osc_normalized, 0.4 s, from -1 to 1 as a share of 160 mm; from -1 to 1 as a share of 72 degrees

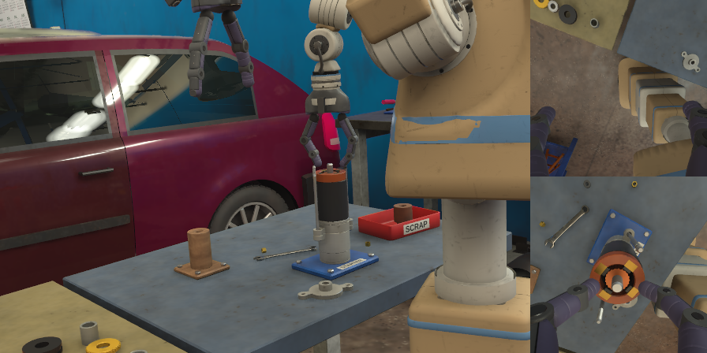R 321 -212 229, 0 0 -100, -100 -3 0, 39, tips 0 -27 146, 0 28 147. L 301 240 426, 0 0 -100, 0 -100 0, 126, tips 0 75 146, 0 -74 147. Base. Camera -159 1047 470, 44 -88 -19, -90 -43 -7

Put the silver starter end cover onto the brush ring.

[-0.002, 0.001, 0.039, 0.000, 0.000, 0.000, 0.45, 0.000, 0.009, 0.001, 0.000, -0.006, 0.001, 0.000, 0.000, 0.000, 0.000, 0.000, 0.000, -1.00, 0.000, 0.000, 0.000, 0.000, 0.000, 0.000, 0.000, 0.000, 0.000]
